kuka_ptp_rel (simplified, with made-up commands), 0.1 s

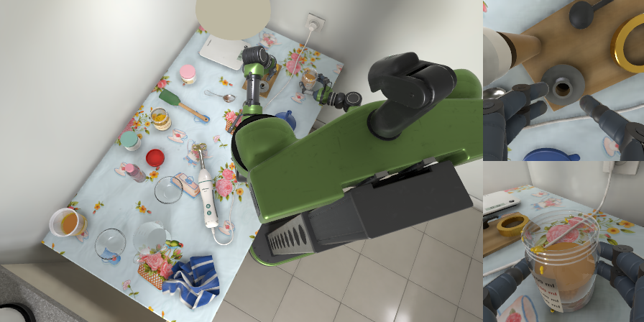R joints 21 -15 100 75 -72 13, 536 -216 52, 93 16 -34, 17 -98 0, 65, tips 0 -41 145, 12 42 146, -12 41 146. L joints -18 21 86 32 -83 127, 583 -1 69, 0 0 -100, 27 -96 0, 35, tips 0 27 146, 12 -25 147, -12 -25 147. Torso joints 584. Base. Camera -118 350 1264, 28 -11 -95, -28 -96 3

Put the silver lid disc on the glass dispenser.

R: GRIP(50.2)
L: PTP_REL {A1 0.00, A2 -0.12, A3 -0.94, A4 0.09, A5 0.89, A6 -0.58}
